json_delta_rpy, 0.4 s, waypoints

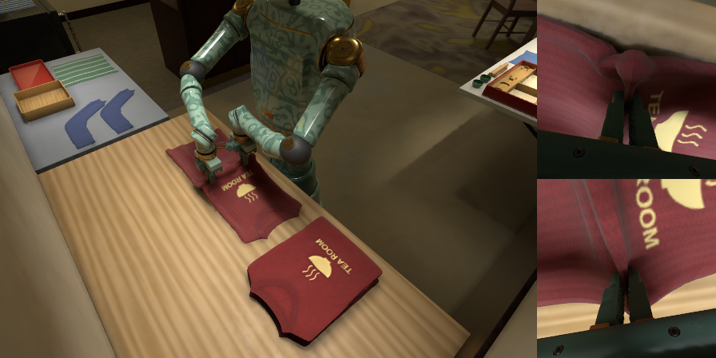R 445 18 70, 1 0 -100, 1 100 0, 7. L 288 17 70, -1 -1 -100, 1 100 -1, 7. Base. Camera 810 786 949, -44 -52 -73, -77 64 0

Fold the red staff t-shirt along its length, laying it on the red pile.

{"right": {"position": {"x": -0.6, "y": 27.5, "z": 41.0}, "rotation": {"roll": -0.1, "pitch": 0.2, "yaw": 0.0}, "grip": 0.06}, "left": {"position": {"x": 0.4, "y": 27.2, "z": 40.2}, "rotation": {"roll": 0.4, "pitch": 0.2, "yaw": -0.1}, "grip": 0.06}, "base": {"forward": -0.1, "left": 0.0, "turn_left": 0.0}}
